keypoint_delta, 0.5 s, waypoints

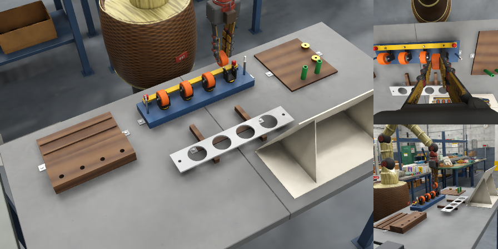R 68 825 1076, -2 100 0, 88 2 47, 24. Camera 992, -4 73 68, 100 5 0

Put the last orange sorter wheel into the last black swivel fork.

R527522511511500507493499498
